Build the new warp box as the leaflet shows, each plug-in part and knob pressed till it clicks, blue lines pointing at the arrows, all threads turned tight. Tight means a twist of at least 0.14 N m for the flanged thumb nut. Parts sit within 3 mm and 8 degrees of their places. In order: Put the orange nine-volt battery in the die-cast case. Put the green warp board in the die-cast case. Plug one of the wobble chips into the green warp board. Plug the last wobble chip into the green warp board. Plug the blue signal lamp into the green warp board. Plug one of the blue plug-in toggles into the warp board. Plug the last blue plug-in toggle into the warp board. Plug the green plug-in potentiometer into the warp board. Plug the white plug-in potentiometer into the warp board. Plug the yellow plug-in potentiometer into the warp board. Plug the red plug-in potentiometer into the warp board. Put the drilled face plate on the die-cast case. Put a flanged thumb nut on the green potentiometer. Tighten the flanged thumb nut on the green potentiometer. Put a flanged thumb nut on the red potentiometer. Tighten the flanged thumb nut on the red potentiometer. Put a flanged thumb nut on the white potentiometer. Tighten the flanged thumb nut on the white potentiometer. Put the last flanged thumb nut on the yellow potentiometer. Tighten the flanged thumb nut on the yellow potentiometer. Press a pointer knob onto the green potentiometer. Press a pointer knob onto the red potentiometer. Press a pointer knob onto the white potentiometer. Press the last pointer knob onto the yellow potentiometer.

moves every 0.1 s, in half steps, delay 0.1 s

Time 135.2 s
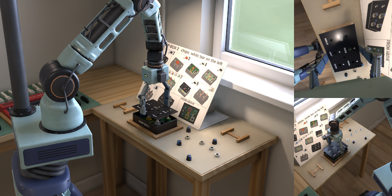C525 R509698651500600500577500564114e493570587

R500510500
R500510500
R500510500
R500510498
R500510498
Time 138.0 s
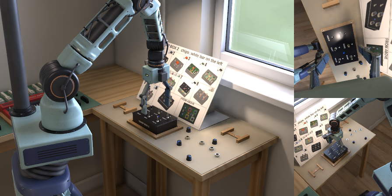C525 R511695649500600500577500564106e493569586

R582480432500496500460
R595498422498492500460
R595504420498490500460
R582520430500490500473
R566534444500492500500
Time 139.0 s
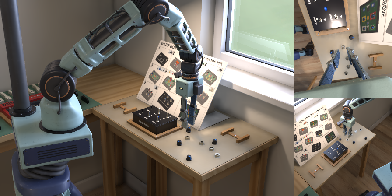C525 R541700624500600500570500572029e503574567

hold
hold
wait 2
R500512500
R500528500
R500544498
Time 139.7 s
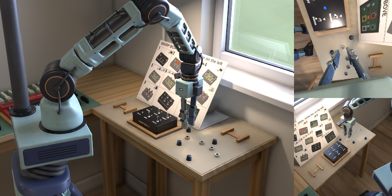C525 R540701624500600500570500571029e504574567

R500552498
R502546498
R502534500
R500518500
hold
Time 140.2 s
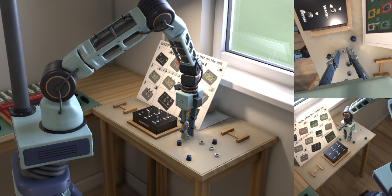C525 R541713624500600500570500572029e508580570

hold
R500498500500500500480
hold
hold
hold
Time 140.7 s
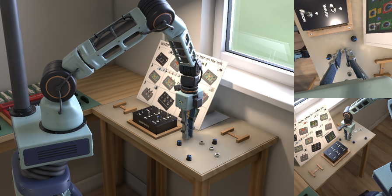C525 R540713624500600500570500572018e508581571

hold
hold
hold
hold
R500482500500496500500
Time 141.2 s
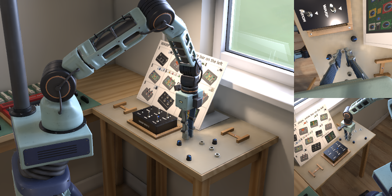C525 R541713624500600500570500572016e508581571

R500460500500486500500
R500434500500458500500e488474465
R497420504500428500500e487474455
R486416516500406500500e487478463
R468428534498394500500e491486479
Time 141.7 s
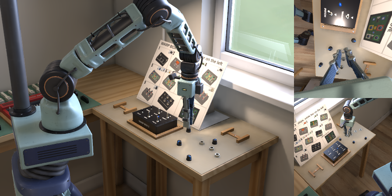C525 R540698624500600500537500593016e505575564

R449456559498388500500
R436488574500390500500
R435506578500392500500
R442512567500396500500
R463520545502420500500
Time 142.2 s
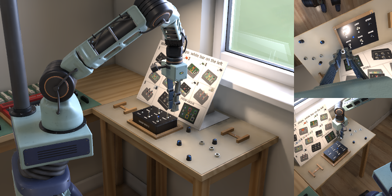C525 R527690640500600499446501584016e506577566

R481524522502448500500
R491516509502474500500
R498506502
hold
hold
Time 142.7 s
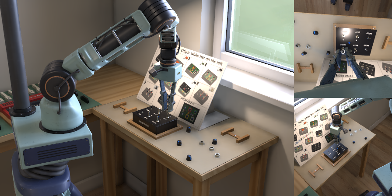C525 R521694646501600500415500553016e509582570

hold
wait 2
R500502500
R500506500
R500514500
R500518500
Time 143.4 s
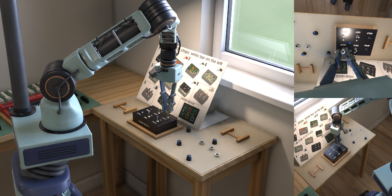C525 R522695646501600500415500553016e509582570

R500520500
R500520500500504500505
R500514500500524500500
R502508500500550500500e497498508
R500504500500580502500
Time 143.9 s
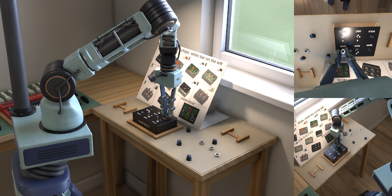C525 R522700646501600500423500564017e510584572

R500504500500602502500
R500504500500612500500
R500504502500616500500
R500504502500616500500
R500504502500616500500
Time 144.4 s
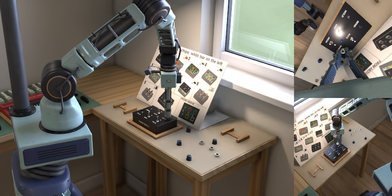C525 R522700646500600500511500599017e504578577

R500504502500614502500
R500504502500616502500e477484525
R500504502500616500500
R500504502500614500500
R500504502500614500500
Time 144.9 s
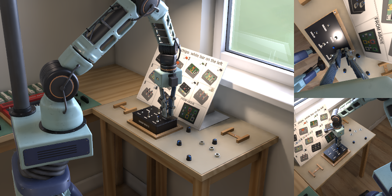C525 R521700646500600500593500537017e497572584

R500504502500616500500
R500504504500616502500
R500504504500616502500
R502504504500616500500
R502504504500614500500
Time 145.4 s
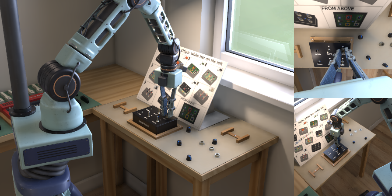C525 R521700646500600500576500435017e489568592

R502504502502616500500
R502504502502614500500e475496525
R502504504500614500500
R502504504500616500500
R502504502500616500500
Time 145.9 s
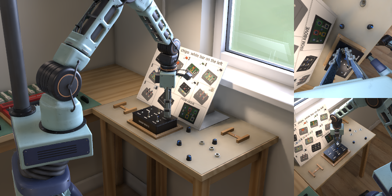C525 R521700646500600500489500401017e481567600

R502504502500616500500
R502504502500616500500
R502504502500616500500
R502504502500616500500e473506525
R502504502500616500500
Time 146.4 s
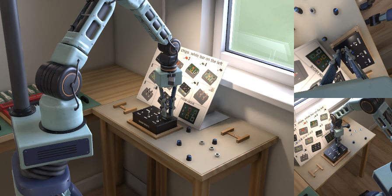C525 R521700646499600500404499474017e473567607

R502504502500616500500
R502504502500616500500
R502506502500616500500
R502506502500608500500e452526552
R502504502500568500500
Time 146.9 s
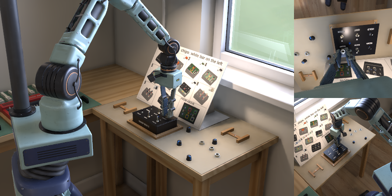C525 R521700646500600501432499573017e466569615

R500504502498524498500
hold
R502504502
R500500500
hold
hold
